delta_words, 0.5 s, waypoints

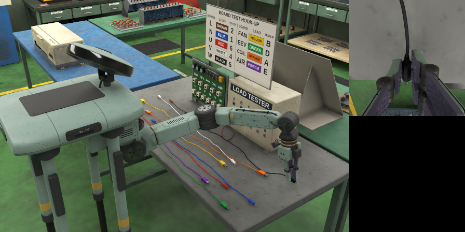R 464 992 1248, 12 98 -15, 81 -1 59, 12. Base. Camera 1900, -1 49 87, 100 2 0

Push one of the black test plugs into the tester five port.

R left 85 up 40 away 133 ccw 33 close 12 B500500500
